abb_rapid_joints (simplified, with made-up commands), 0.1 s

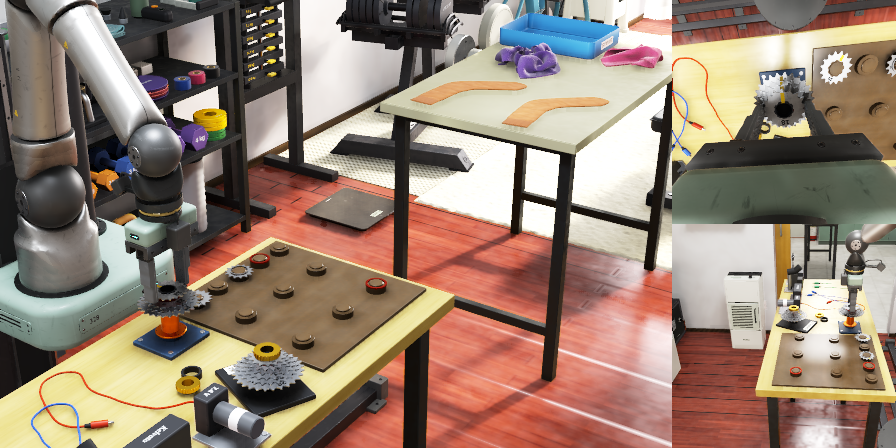R joints 14 0 3 130 0 50 -12, 372 -66 93, 0 0 -100, 0 100 0, 59. Torso joints 388. Camera 1442 -1097 900, -53 73 -43, 81 58 -1
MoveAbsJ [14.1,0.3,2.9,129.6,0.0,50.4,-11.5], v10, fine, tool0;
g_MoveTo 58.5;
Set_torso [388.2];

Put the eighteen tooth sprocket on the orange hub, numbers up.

MoveAbsJ [14.1,0.7,2.9,130.0,0.0,49.7,-11.5], v30, fine, tool0;
g_MoveTo 48.7;
